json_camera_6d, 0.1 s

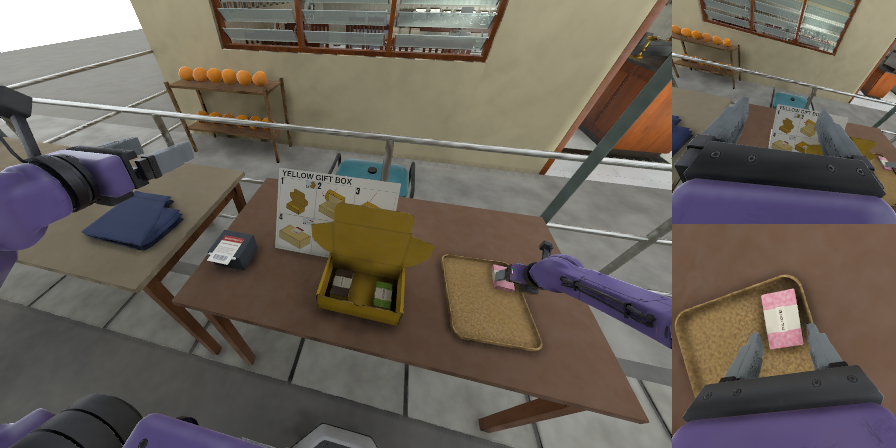R 554 175 770, 15 29 95, 95 22 -22, 62. L -298 -125 408, 24 -54 81, 97 14 -19, 94. Base. Camera 726, 0 -71 -71
{"right": {"position": [0.554, 0.175, 0.770], "rotation": [0.272, -0.932, 0.240, 0.951, 0.222, -0.217], "gripper": 0.062}, "left": {"position": [-0.298, -0.125, 0.408], "rotation": [0.008, -0.830, -0.558, 0.971, 0.140, -0.195], "gripper": 0.094}, "base": [0.000, 0.000, 0.000]}

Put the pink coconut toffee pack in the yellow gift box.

{"right": {"position": [0.557, 0.183, 0.788], "rotation": [0.270, -0.933, 0.238, 0.951, 0.220, -0.216], "gripper": 0.062}, "left": {"position": [-0.298, -0.125, 0.408], "rotation": [0.008, -0.830, -0.558, 0.971, 0.141, -0.195], "gripper": 0.094}, "base": [0.000, 0.000, 0.000]}
